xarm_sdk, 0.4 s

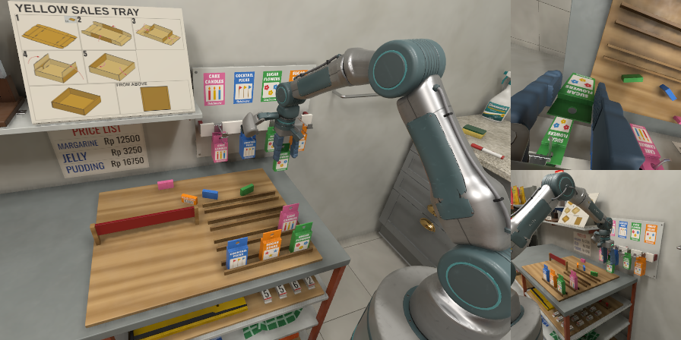R 692 7 960, 10 -1 -99, 16 99 1, 54. Base. Camera -17 554 1507, 69 -44 -57, -49 -87 7
arm.set_servo_cartesian([691.6, 7.0, 959.7, 179.4, 5.9, 170.7])
arm.set_gripper_position(511)
base.move(0.0, 0.0, 0.0)

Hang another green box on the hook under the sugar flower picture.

arm.set_servo_cartesian([737.7, -25.1, 963.4, 179.5, 6.5, 170.7])
arm.set_gripper_position(502)
